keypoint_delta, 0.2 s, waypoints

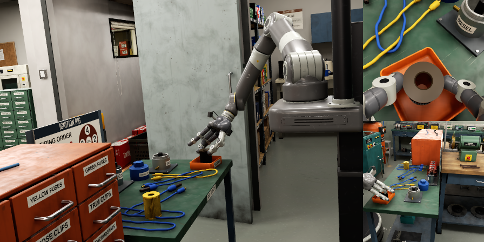R 76 423 1752, -61 71 -35, -50 0 87, 49, tips 0 -38 176, 30 102 174, 0 35 178, -30 97 176. Base. Camera 502, -1 16 99, 100 9 0

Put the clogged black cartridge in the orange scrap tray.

R500500500504499493495499507t500495500i500501500m500505500r500501499
